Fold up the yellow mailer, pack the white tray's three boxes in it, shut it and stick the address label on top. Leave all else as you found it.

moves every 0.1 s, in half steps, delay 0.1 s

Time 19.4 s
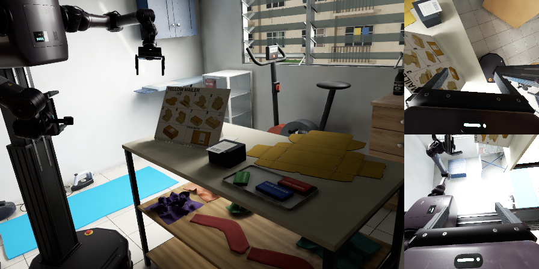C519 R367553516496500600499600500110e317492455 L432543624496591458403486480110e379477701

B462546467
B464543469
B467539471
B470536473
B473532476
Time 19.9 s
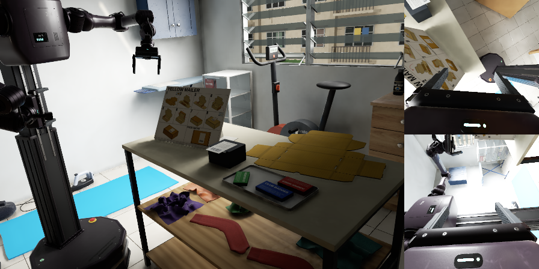C519 R347552540509500600499600500110e289492486 L425543639491590458401486493110e382477722

B476528480
B480524483
B483520485
B487515488
B491510492
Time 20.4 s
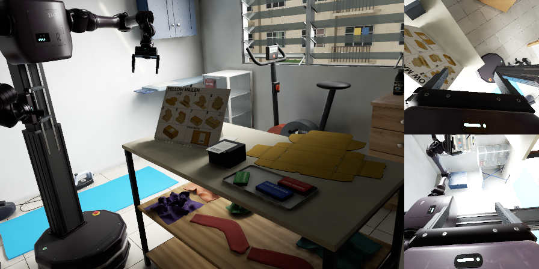C519 R336552556517500599499600500110e273492508 L422543649487590459401486501110e385477735

B495506496
hold
B499502499
B499505497
B498510494
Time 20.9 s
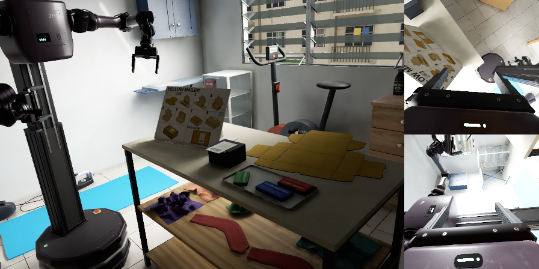C519 R334553558518500598499600500110e271492511 L422543650487591460401486502110e386477737

B498513493
B497517491
B496520489
B495523487
B495525486
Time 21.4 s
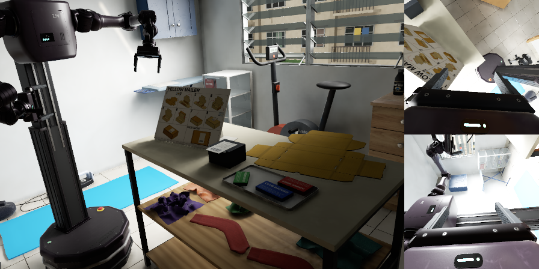C519 R334553566522500598499600500110e269492522 L425543654485591460401486505110e393477743

B494529484
B494532482
B494535480
B493537479
B492540477
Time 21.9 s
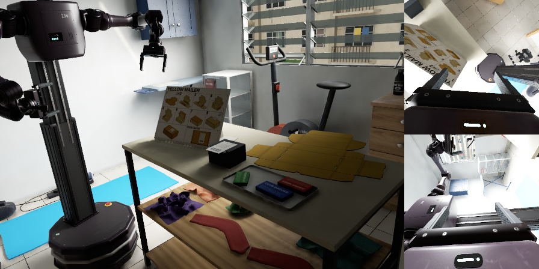C519 R335553578528500596500600500110e268492537 L431543660483591461402486511110e404477751

B492543475
B492546474
B492548473
B491550472
B491553470
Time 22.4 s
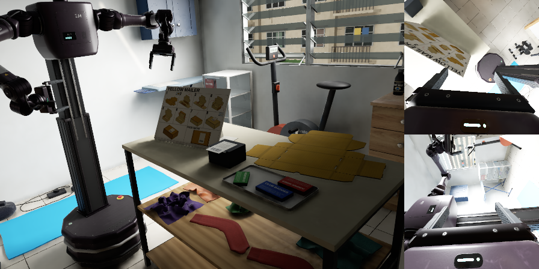C519 R338553600538500592500600500110e267492569 L443543671479591463403486522110e428477765

B490555469
B490556468
B490558467
B490560466
B489562466
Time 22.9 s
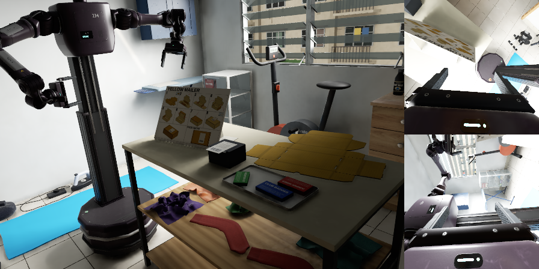C519 R344553622548500588500600500110e270492596 L456543681475591466406486533110e449477775

B489562465
B489564464
B489564464
B489565463
B489565463
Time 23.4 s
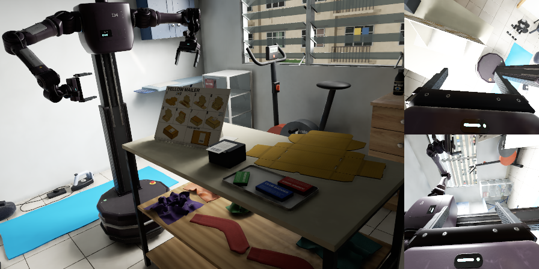C519 R355553648560500580500600500110e278492632 L474543692470591470412486545110e480477785

B488566462
B488567462
B489567462
B489566463
B489566463
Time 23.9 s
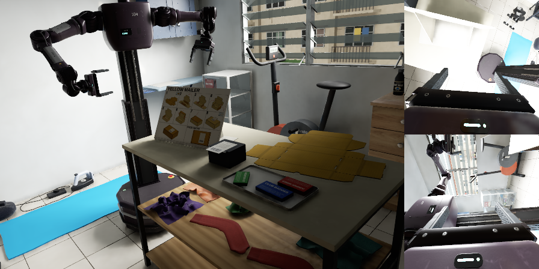C519 R372553676572500570500600500110e295492677 L496543700466591475420486559110e521477791

B489566463
B489565463
B489564464
B489563464
B489562465
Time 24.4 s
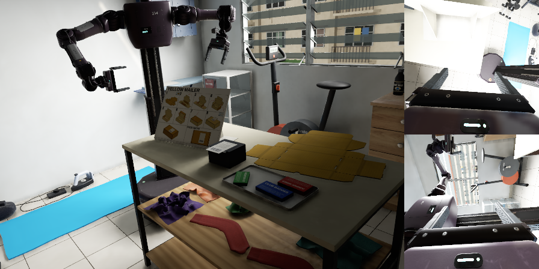C519 R389553696580500560500600501110e311492704 L515543704463591479429486569110e548477792

B489561466
B490559467
B490558467
B490556468
B490554469
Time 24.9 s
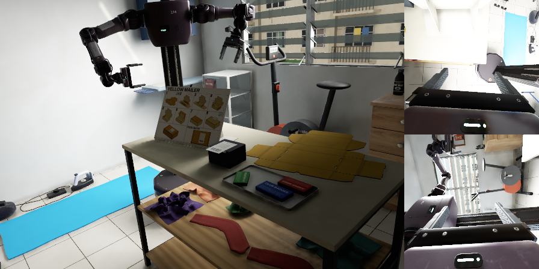C519 R409553715587500549500600501110e332492732 L535543706460591484438486578110e579477788

B491552471
B491550472
B491547473
B492545474
B493542476
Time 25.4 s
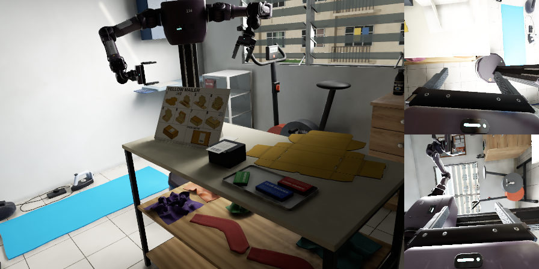C519 R428553728592500538500600501110e353492755 L552543705459590489448486584110e605477782

B493540478
B493537480
B493534481
B494531482
B495528484
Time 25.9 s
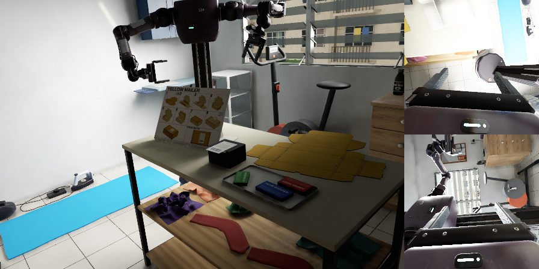C519 R443553737595500530500600501110e371492770 L565543703458590493455486588110e624477776

B495525486
B496521488
B496518489
B497515491
B498512493
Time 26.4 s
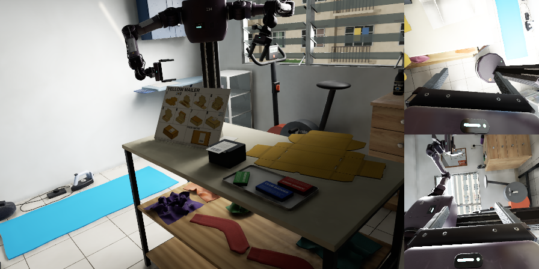C519 R452553742597500525500600501110e382492778 L572543701458590495460486590110e635477771

B498508496
B499505498
hold
B501503498
B502508495
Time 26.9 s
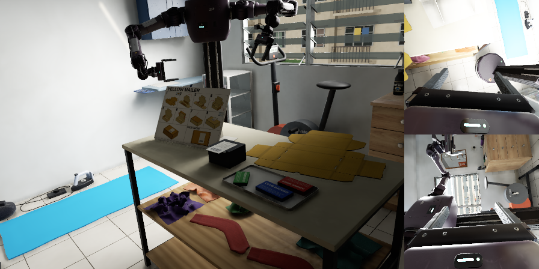C519 R456553743597500524500600501110e386492780 L575543701458590495461486591110e639477769

B505514491
B507519488
B508525486
B510530483
B512534480
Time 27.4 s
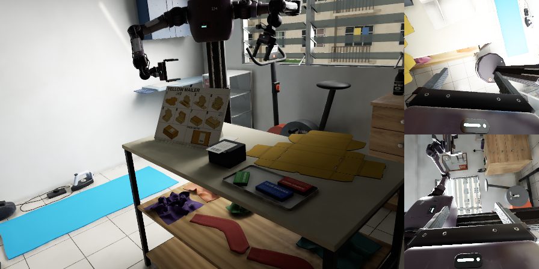C519 R461553741598500520500600501110e396492781 L579543694458591497465486593110e648477757

B513538477
B515542475
B517546473
B518550470
B519553468
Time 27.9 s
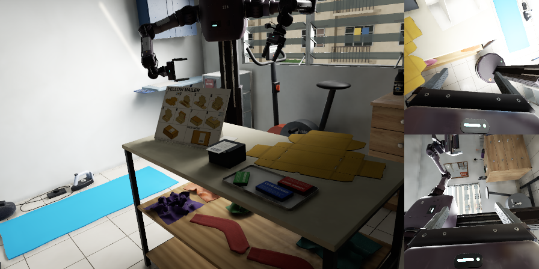C519 R475553736599500511500600500110e411492781 L588543679458591501473487595110e661477738

B520556467
B521558466
B522560464
B522562463
B522563463
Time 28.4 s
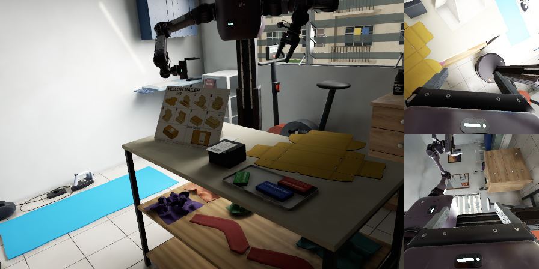C519 R495553726600500498500600501110e438492779 L600543654458591506486486598110e679477704

B523563463
B524563462
B523563462
B523562463
B523561464
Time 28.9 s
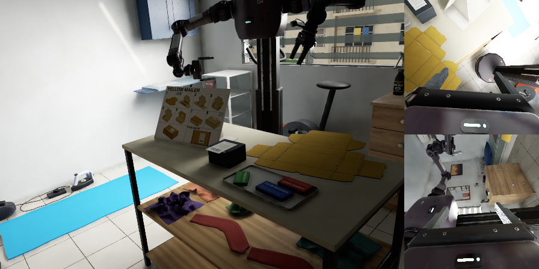C519 R516553711599500483500600501110e467492773 L609543625459591513500486599110e695477663

B522560465
B520557466
B520555467
B519552468
B517549471
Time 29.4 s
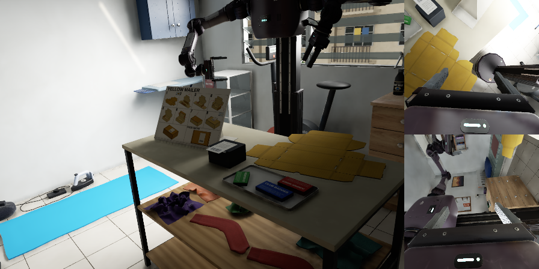C519 R533553695595500470500600501110e492492763 L613543597461590518514486598110e703477623

B516546473
B515542475
B513537478
B511533481
B510528483
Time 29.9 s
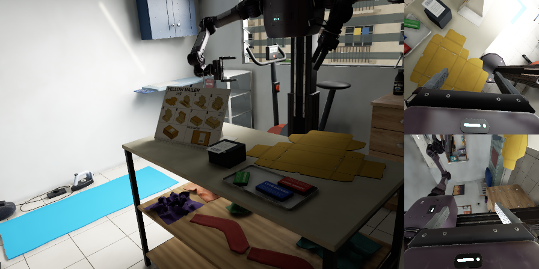C519 R544553681592500461500600501110e511492753 L614544576463590522524486596110e706477592

B508523486
B506518490
B504513493
B502507495
B501503498
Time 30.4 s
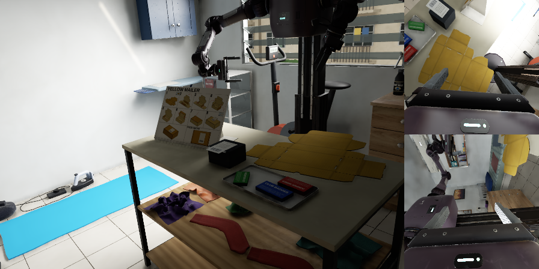C519 R549553674590500456500600501110e519492748 L614543566465590524528486595110e707477577

B500505497
B499512493
B498520488
B498527485
B497534481
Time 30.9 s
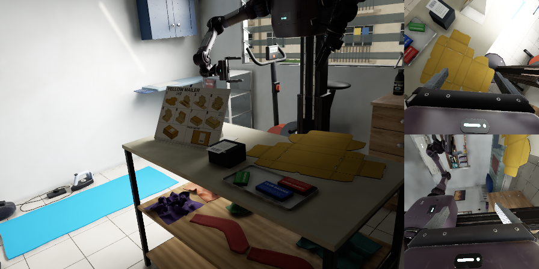C519 R551553674589499454501600500110e525492747 L613543564466591524530487594110e708477572

B497541478
B496546474
B496550471
B496554469
B497557468
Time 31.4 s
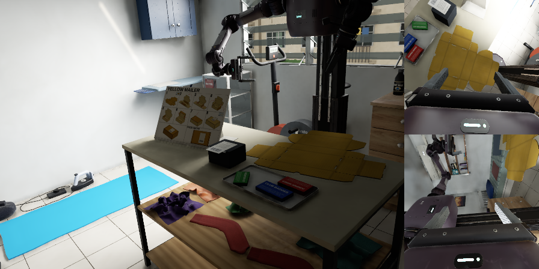C519 R568553665584500446500600500110e547492741 L620543550468591527539486591110e714477550

B497559466
B496560465
B496561465
B496561465
B496560466
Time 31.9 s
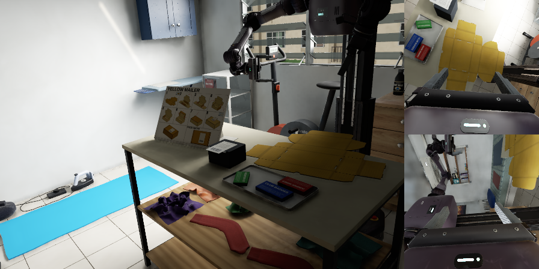C519 R589553651576500435500600500110e578492729 L625543530472591531551486585110e718477518

B496557468
B497554469
B497549471
B497544475
B497539478
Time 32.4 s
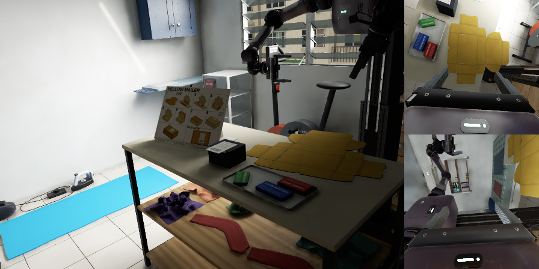C519 R607552635568500426500600501110e606492715 L628543511476590535561486578110e718477488

B497533481
B498526485
B498519489
B499512493
hold
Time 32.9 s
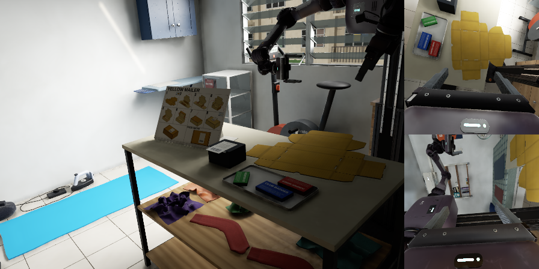C519 R616552626563500422500600500110e620492705 L628543500478590537566486574110e717477471

hold
hold
hold
hold
hold
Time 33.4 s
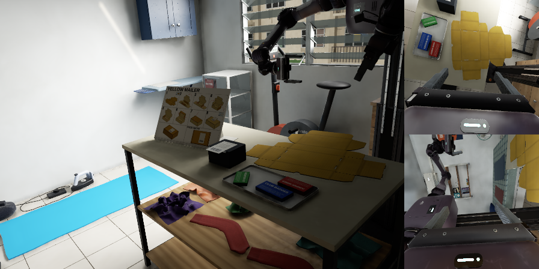C519 R616553627562500422501600500110e621492705 L627543501478591536566486574110e717477470

hold
hold
hold
hold
R502500500 L501500502
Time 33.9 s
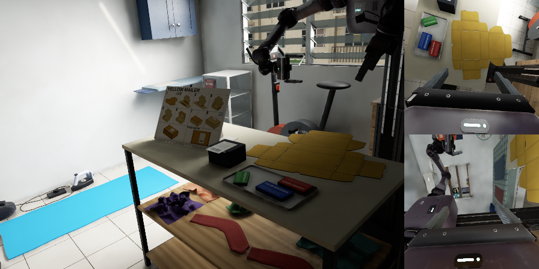C519 R616553626562500422501600500110e621492705 L628543500478591536566486574110e717477470

R504508501e497510497 L504508501e494512499
R504518501e497520497 L504518501e496522499
R502526500e499530498 L502526500e496532499
R502532500e499538498 L502532500e494540499
R502540500e495542495 L502542500e494544499
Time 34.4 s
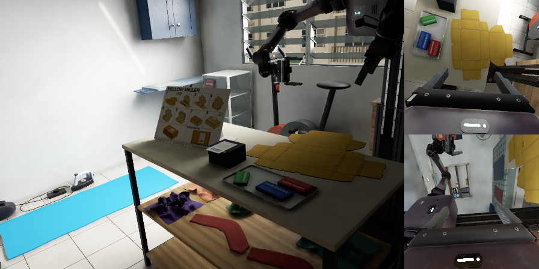C519 R616558626562500422500600500110e621499705 L628548500478591536566486574110e717483470

R502550500e492544490 L502550500e494544499
R502548500e494544492 L502546500e496544499
R502542499e495544495 L502542500e496546499
R504540501e497542495 L503540503e496544499
R504536501e499540498 L503536503e494542499
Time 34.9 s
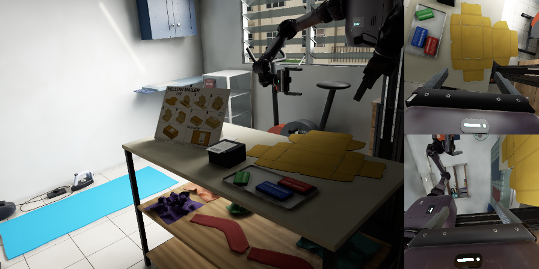C519 R616569626562500422501600500110e620508704 L628560500478591536566486574110e717492470

R502536500e499540498 L502536500e494542499
R502540500e497540497 L502540500e494544499
R502538500e497540497 L502538500e494544499
R502538500e497540497 L502538500e496542499
R502538500e499542498 L502538500e496544499
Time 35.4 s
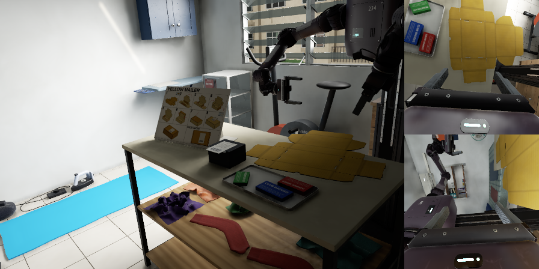C519 R616581626562500422501600500110e620519704 L628571500478591536566486574110e717503470

R502538500e499544498 L501538502e494546499
R504540501e497542497 L501540502e494544499
R502538500e497540497 L502538500e496542499
R502538500e497540497 L502538500e496544499
R502538500e499542498 L502538500e496544499
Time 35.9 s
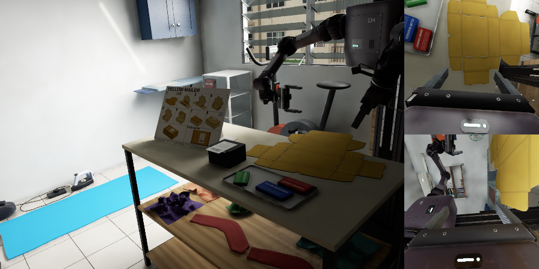C519 R616592626562500422501600500110e620531704 L628583500478591536566486574110e717515470

R502542500e497544497 L504540501e496544499
R502542500e499544498 L502540500e496546499
R502542499e499544498 L502542500e494548499
R504542501e497544497 L502544500e496546499
R504540501e497542497 L502542500e496544499
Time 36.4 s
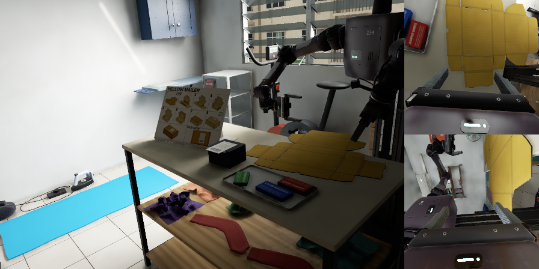C519 R616604626562500422501600500110e620543704 L628595500478591536566486574110e717527470

R502536500e499540498 L502536500e496542499
R502530500e500538500 L501530502e496540499
R502522500e503532505 L501522502e496536499
R502514500e501520502 L502512500e496524499
hold
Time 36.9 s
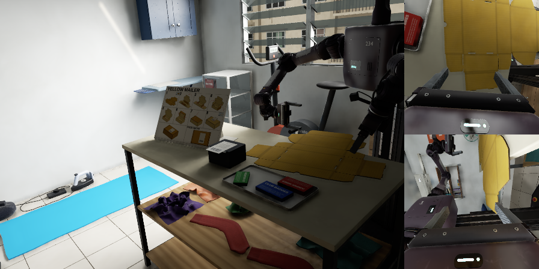C519 R616613626562500422501600500110e621553705 L628604500478590537566486574110e717537470

hold
hold
hold
hold
R508544502500496500460e469508467
R514584501500492500460e450520436
